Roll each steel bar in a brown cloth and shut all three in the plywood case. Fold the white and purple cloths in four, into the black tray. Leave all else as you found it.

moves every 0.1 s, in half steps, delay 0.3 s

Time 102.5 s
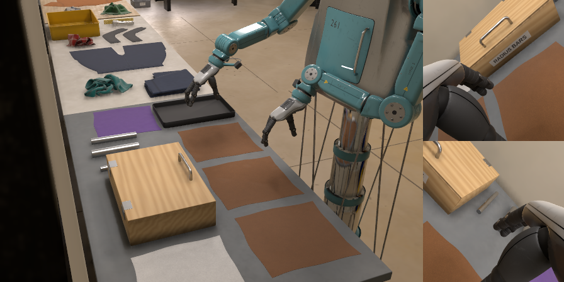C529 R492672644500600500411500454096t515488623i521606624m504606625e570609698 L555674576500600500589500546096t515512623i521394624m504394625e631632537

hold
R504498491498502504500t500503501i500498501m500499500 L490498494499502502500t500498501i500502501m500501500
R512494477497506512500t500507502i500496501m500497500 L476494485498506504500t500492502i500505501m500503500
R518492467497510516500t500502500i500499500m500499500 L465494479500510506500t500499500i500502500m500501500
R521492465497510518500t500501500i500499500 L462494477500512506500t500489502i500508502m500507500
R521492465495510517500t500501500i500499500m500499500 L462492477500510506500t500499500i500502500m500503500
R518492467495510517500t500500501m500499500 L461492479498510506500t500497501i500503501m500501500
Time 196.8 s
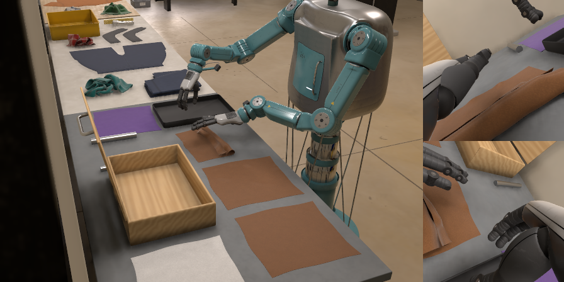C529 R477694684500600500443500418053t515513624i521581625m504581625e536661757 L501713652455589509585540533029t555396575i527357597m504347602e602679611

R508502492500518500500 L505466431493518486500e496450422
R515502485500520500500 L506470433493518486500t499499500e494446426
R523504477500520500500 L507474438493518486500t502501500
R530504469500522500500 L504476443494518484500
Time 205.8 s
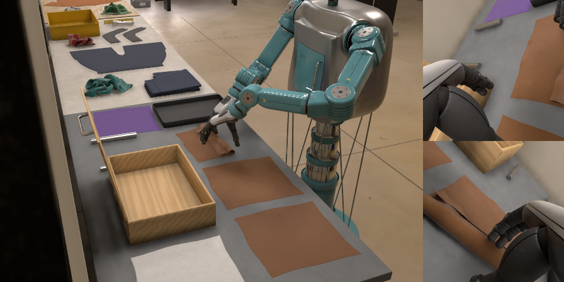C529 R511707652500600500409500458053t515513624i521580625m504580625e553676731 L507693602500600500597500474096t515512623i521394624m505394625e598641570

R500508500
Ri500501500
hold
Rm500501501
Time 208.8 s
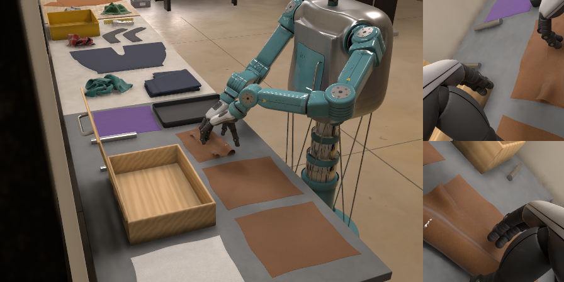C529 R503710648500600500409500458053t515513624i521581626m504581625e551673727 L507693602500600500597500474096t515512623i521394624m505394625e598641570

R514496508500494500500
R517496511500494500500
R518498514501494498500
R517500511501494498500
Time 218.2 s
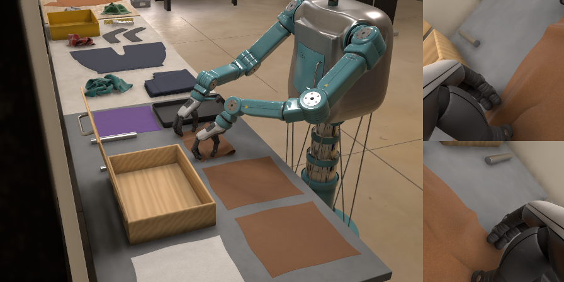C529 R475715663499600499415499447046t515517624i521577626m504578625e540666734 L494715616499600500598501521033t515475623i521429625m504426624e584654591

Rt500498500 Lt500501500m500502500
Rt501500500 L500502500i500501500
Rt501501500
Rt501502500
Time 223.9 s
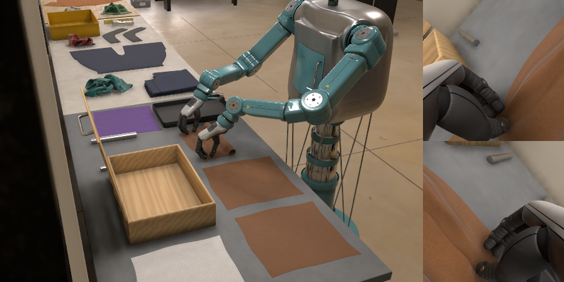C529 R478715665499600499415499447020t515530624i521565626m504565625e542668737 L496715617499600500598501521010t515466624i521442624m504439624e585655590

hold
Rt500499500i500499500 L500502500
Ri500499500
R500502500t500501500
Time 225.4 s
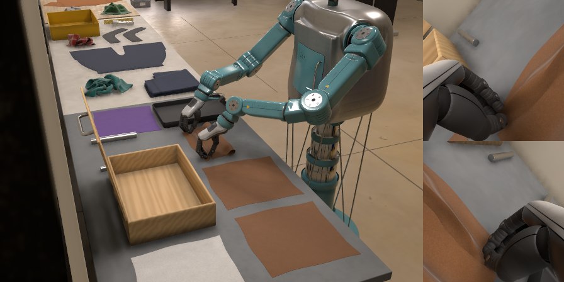C529 R479716666499600500415499447000t516549618i522554622m504555622e543669738 L496715617499600500598501521000t516458622i521444623m504444623e586655590

R501502503t503517491i498483492m501493497 L504504500t504475487i500518492m500507497
R503502503t503518491m500492497 Lt505474486i502519491m501508497
Rt503519490i495483493m500491497 L503504499t505473486i502520491m501508497
hold
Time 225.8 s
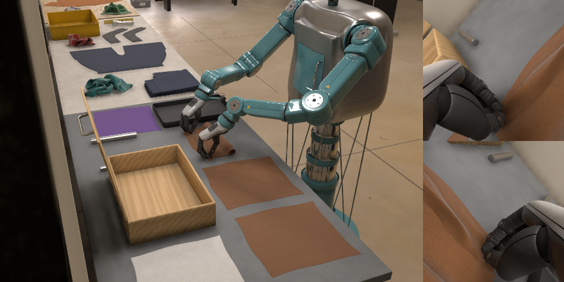C529 R479715666499600499415499447000t516549619i524554623m505554623e543669738 L497715617499600500598501521000t514457622i518445624m504445623e586655590

Rm500493497
Rt502511494i495492497m500494498 Li500520491m500508496
Rt499484509i497507505m500502503
Rt499485509i497506505m500501504 Lt503473485m500508496
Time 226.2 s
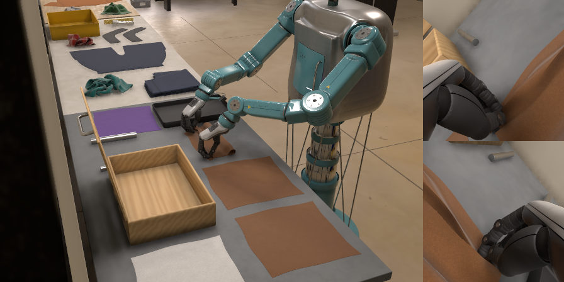C529 R480716666499600500415499447000t516558616i524544620m505550622e543669739 L497715617499600500598501521000t516456622i520445624m505446624e586655590

Rt499487508i497503503m500500503 Lm500508496
Rt500491505i498498499m500498501
Ri499496499 Lt503473485
Rt502497500i498492497m501497498 Li496519491m501507497
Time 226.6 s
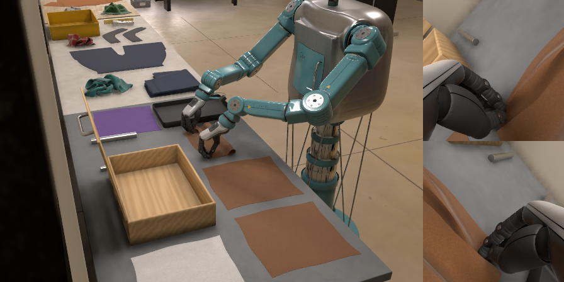C529 R480715666499600499415499447000t514555619i522550625m504548625e543669739 L497715617499600500598501521000t517455622i523446624m504447623e586655590

Rt503509495i497484493m501493496
R498500499500500500500t505520487i496476488m501489493 L498500499i496520490
Rt505521487i496476487
Rt505520487
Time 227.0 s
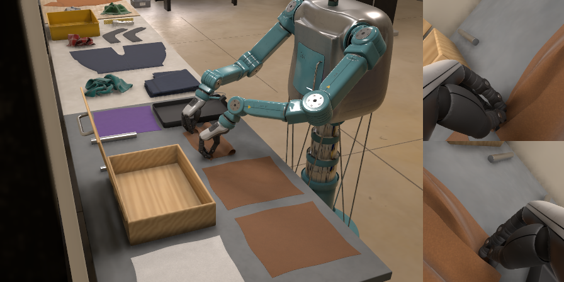C529 R479715666499600499415499447000t514555620i523550626m504547625e543669739 L497715617499600500598501521000t517455622i523446624m504449623e586655590

R500500500 Lt503473485
Ri496478488 L500502500
hold
hold
hold
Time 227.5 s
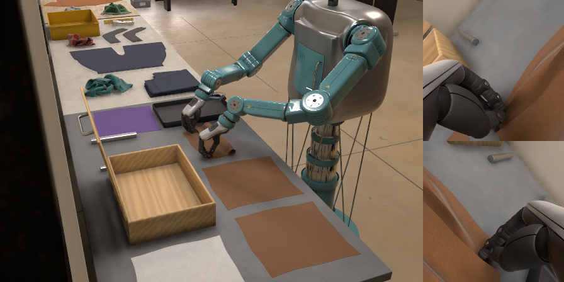C529 R479715666499600499415499447000t515556619i522547625m505547624e543669739 L497715617499600500598501521000t516455622i523446624m504449623e586655590

Lm501507496
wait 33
R500496500 L502496501
R502490501 L502490501
R502486501 L500488500
R502486501 L500486500
R502488501 L502486501
R502488501 L502486501
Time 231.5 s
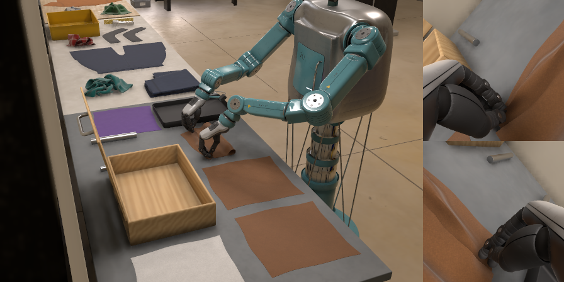C529 R480713666499600499415499447000t515556619i522547625m505547624e543669739 L497713617499600500598501521000t516455622i523446624m505449623e586655589

R503486499t502506497i498490495m500497498 L502488501
R503488499t501502498i499492497m499499499 L500488500
R500492500t500499499i499495498m499500499 L500492500
Rt499496500i498497499m499501500
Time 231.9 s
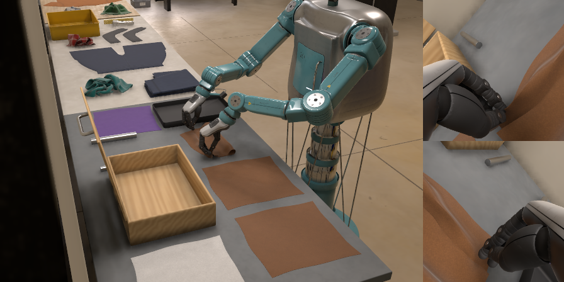C529 R480711666499600499415499447000t515556619i523548625m505547624e542669740 L498711617499600500598501521000t516455622i523446624m505449623e587654588

R500500500t499491503i499501500m499503502
Rt498492503
hold
Rt498492502i501501500
hold
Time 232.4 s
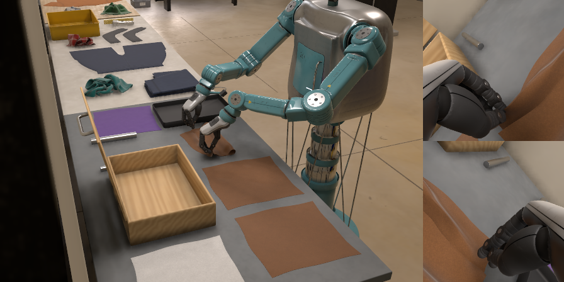C529 R480710666499600499415499447000t514553619i524548625m503547624e542669740 L498710617499600500598501521000t516455622i523446624m505449623e587654588

Rt497493502 L501500503
Rt497493502i501502501
hold
Rt496493502i502503501
Rt496492502
hold
Rt496492502
Rt495492502
Ri502503501
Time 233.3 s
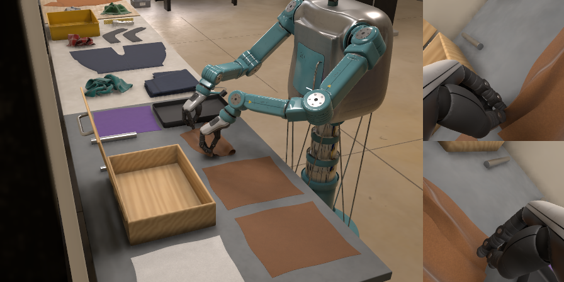C529 R480710666499600499415499447000t514551617i525548625m503546624e542669740 L498710618499600500598501521000t516455622i523446624m505449623e587654588

hold
Rt495493502
Rt495493502
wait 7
Ri499500500
hold
hold
hold
hold
hold
R499500491t495495501m499504502
R497500481t495493501i501501500m499505502
R496500479t495486503i500507502m498510503
R498500480500502500500t495485504
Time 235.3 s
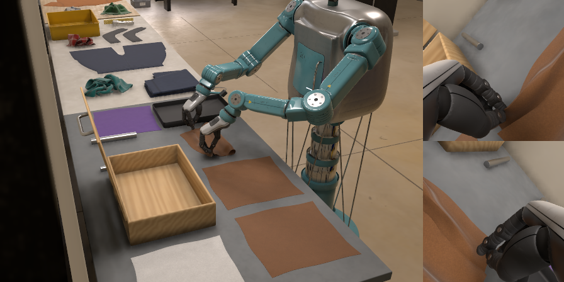C529 R480710666499600499415499447000t514550617i526551626m503546624e542669740 L498710618499600500598501521000t516455622i523446624m505449623e587654588

R497498481t495482503i499510502m499512502
R496498483t499492502i499505501m501505500
R496500483t501492502i498507500m501509499
R498500484500502500500t503499502i499505500m501502499
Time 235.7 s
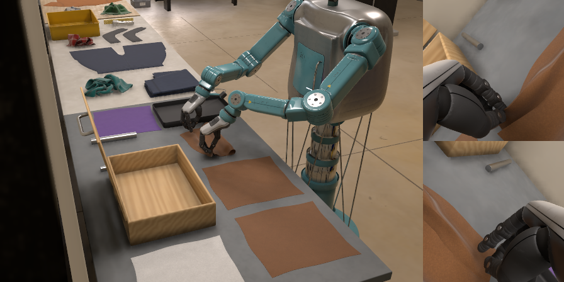C529 R479710661499600499415499448007t510536620i526558628m501556627e542667735 L498710618499600500598501521000t516455622i523446624m505449623e587654588

R499500487t503495502i498507499m501507500
R498500488t502500501i499503498m501501499
R498500490t502495501i499510499m501506499
R497500492t502499501i499503499m501501500
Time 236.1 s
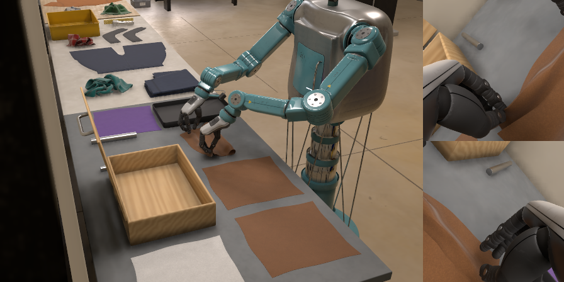C529 R479710658499600499414499449018t512530622i523561628m503563626e541666731 L498710618499600500598501521000t516455622i523446624m505449623e587654588

R499498493499502502500t501494501i499507499m500506500
R500500494t501498501i499501499m500502500
R500500496t501493501i500507500m500507500
R499500497t501494500i500506500m500506500
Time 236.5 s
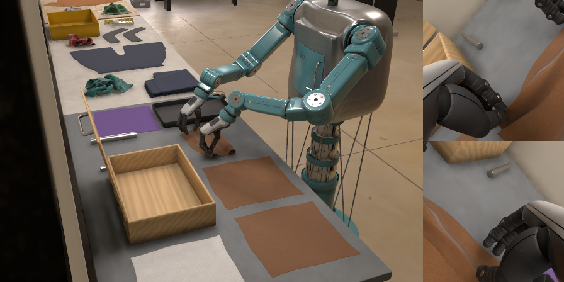C529 R478709656499600499414499449026t514526623i522567627m504567626e541666730 L498710618499600500598501521000t516455622i523446624m505449623e587654588

Rt501495500
Ri499502499
hold
hold
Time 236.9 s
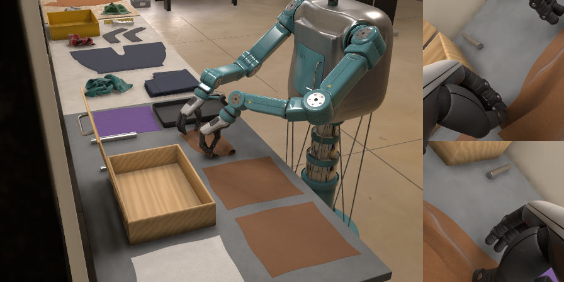C529 R478709656498600499414498449041t515519624i522575626m504575626e541666729 L498710618499600500598501521000t516455622i523446624m505449623e587654588

R500502500
R500506500
R500508500
R500510500
R500514500
R502518501
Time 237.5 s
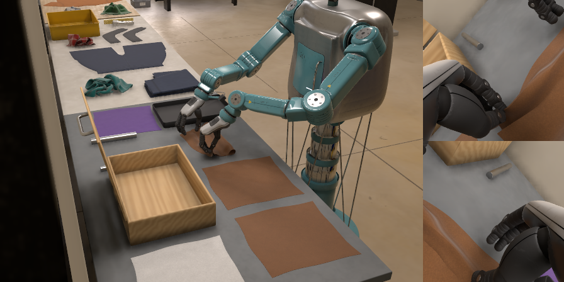C529 R478710656498600499414498449042t515518624i521575625m504575625e541666729 L498710618499600500598501521000t516455622i523446624m505449623e587654588

R500520500
R500520500
R500512500
hold
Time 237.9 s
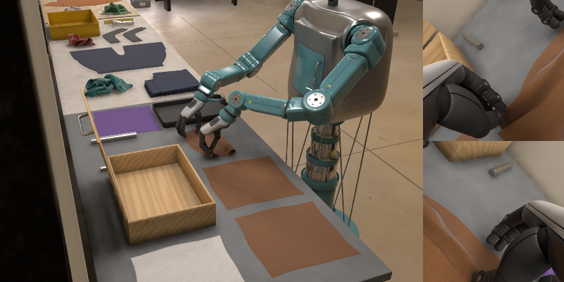C529 R478713656499600499414498449042t515518624i521575625m504575625e542666728 L498710618499600500598501521000t516455622i523446624m505449623e587654588

hold
Rt500501500i500499500m500499499
Rt501504500i500498500m500498500
R502504501t500502500m500498500
Rt501504500i500498500
R501504503t501512498i500493499m500496499
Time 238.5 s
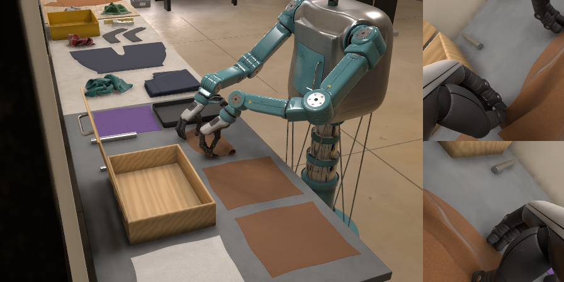C529 R478715656499600499414498449042t515518624i521575625m504575625e542667728 L498710618499600500598501521000t516455622i523446624m505449623e587654588

R501504503t501502500i500499500m500499500
Rt501507499i500496499m500497499
Rt500495502i500503501m500501501
Rt500498501i500501500m501500500
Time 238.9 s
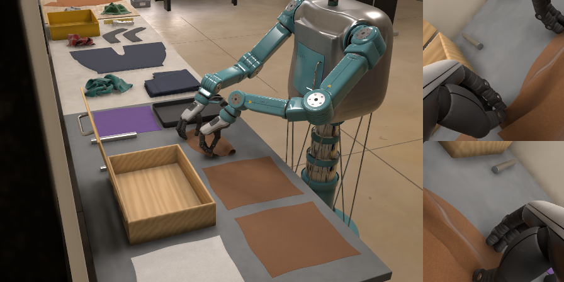C529 R479715656499600499414498449034t515523624i521571625m504572625e542667728 L498710618499600500598501521000t516455622i523446624m505449623e587654588

R502504501t500497501i500501501m500500501
Rt500499500
R503504503t500504500i500497500m500498500
R503504503t500499501i500499500m500499500
R503504503t500503499i500496499m500498499
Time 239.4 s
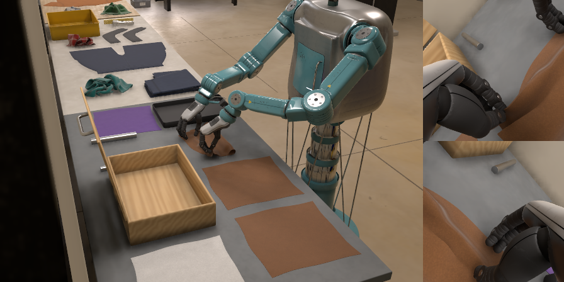C529 R479715656498600499414498449031t515525624i521571625m504571625e543667728 L498710618499600500598501521000t516455622i523446624m505449623e587654588

Rt500499500i500499500m500498500
hold
Rt500497501
R501504503t500499501i500499500
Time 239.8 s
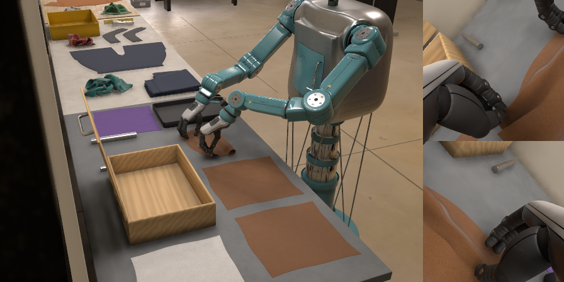C529 R479715656498600499414498449026t515528624i521568625m504569625e543667729 L498710618499600500598501521000t516455622i523446624m505449623e587654588

Rt500505499i500495499m500498499
R503504503t500501500i500499500m500499500
Rt500506499i500496499m500497499
Rt500498500i500501500m500501500
R502504501t500504499i500497499m500498499
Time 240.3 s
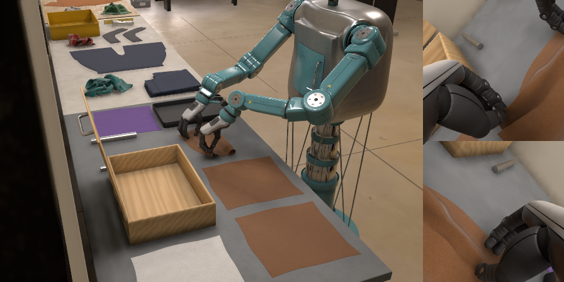C529 R479715656498600499414498449022t515529624i521565625m504567625e543667729 L498710618499600500598501521000t516455622i523446624m505449623e587654588

Rt500498501i500500501m500499501
Rt500502500i500499500m500499500
Rt501509498i500495499m500497499
Rt500497501i500501500m500499500
Rt500497501i500501501m500500501
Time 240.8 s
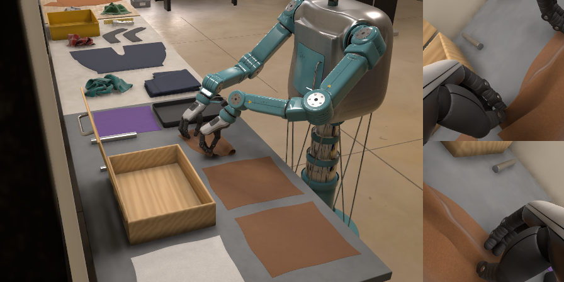C529 R480715656498600499414498449018t515531623i521564625m504566625e543668729 L498710618499600500598501521000t516455622i523446624m505449623e587654588

R501502503t500501500i500499500m500499500
Rt500497501i500500501m500500501
Rt500505499i500496499m500497499
R502504501t501512496i500492497m500495498
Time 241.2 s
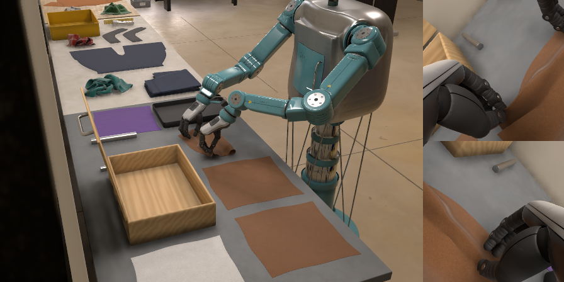C529 R480715656498600499414498449016t515533623i521563625m504564625e543668729 L498710618499600500598501521000t516455622i523446624m505449623e587654588

Rt501516495i500489496m500493498
Rt502516494i500490496m500494498
R502500501
Rt502511495i499492497m500496498
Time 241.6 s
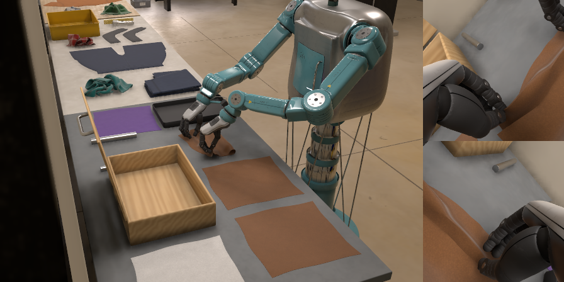C529 R480716657499600499414498449004t516540621i521557623m504560624e543668730 L498710618499600500598501521000t516455622i523446624m505449623e587654588

R502498501t502509496m500497499
Rt502508497i499492497m500498500
Rt500488505i500505502m500506503
Rt501495503i500502501m500504502
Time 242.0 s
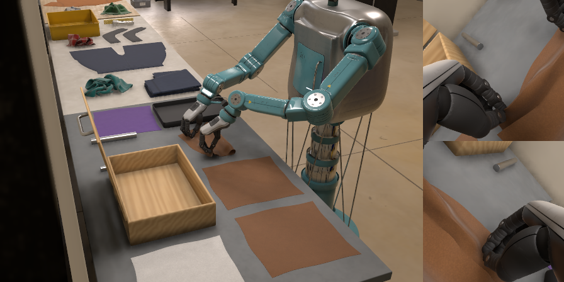C529 R480716657498600499414498449000t515547619i521555623m504555622e544668730 L498710618499600500598501521000t516455622i523446624m505449623e587654588

R502500501t500491504i501504502m500502502
Rt500497501m500501501
Rt500504499i500498500m500499500
Rt501511497i499493498m500497499
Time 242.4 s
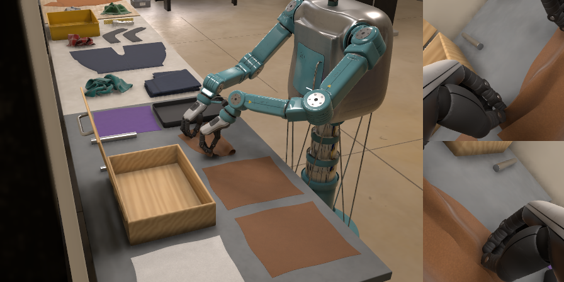C529 R481715657498600499414498449002t515541622i521557624m504558624e544668730 L498710618499600500598501521000t516455622i523446624m505449623e587654588

Rt502517494i499489496m500494498
R502502501t502514494i500491496m500495498
Rt502510496i500492497
Rt500492503i500503501m500503502
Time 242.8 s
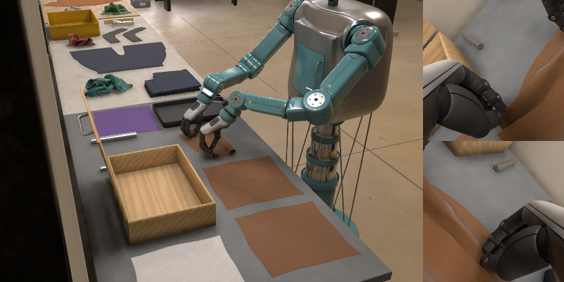C529 R481715657498600499414498449000t516544622i521556624m504557624e544669730 L498710618499600500598501521000t516455622i523446624m505449623e587654588

Rt500498501i499499500m500501501
R502500501t500494502i500502501m500501501
R501502503t500500502i500498501m500497501
hold
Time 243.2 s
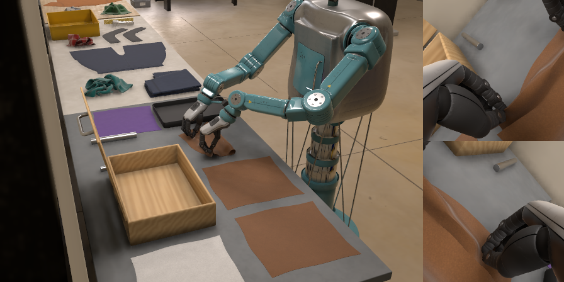C529 R481715657498600499414498449000t515546622i521556624m504554624e544669730 L498710618499600500598501521000t516455622i523446624m505449623e587654588

Rt500502501i500496500m500496500
Rt500503500i500494500m500495500
Rt500503500m500495500
Ri500493499m500495500
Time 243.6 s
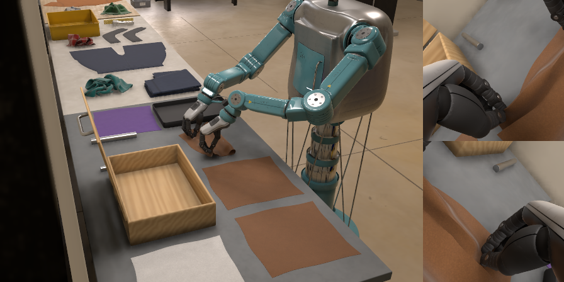C529 R481715657498600499414498449000t515544624i521556626m504553625e544669731 L498710618499600500598501521000t516455622i523446624m505449623e587654588

Rt501510496i499490496m501496497
Rt503526489i498480491m501491495
Rt505538481i496473487m501487493
Rt505538480i497473486m501487493
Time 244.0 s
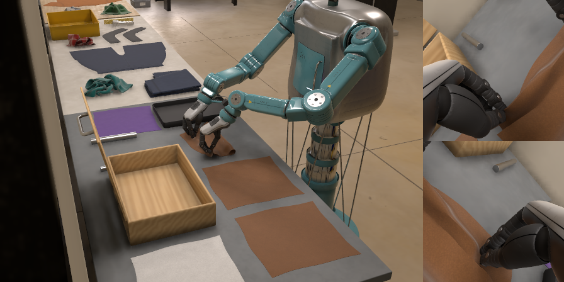C529 R481715657498600499414498449000t515544625i522553627m504549626e544669731 L498710618499600500598501521000t516455622i523446624m505449623e587654588

hold
hold
hold
hold
